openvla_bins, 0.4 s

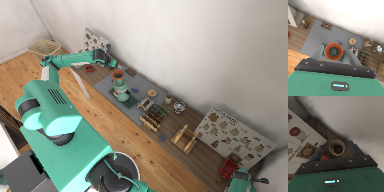R 648 522 897, 65 41 64, 7 81 -59, 86. L -210 -229 1087, 31 7 95, 86 41 -31, 80. Base. Camera 1158, -1 -58 -81

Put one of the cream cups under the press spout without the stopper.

130 148 155 128 128 129 199 128 128 128 128 128 128 186 128 128 128
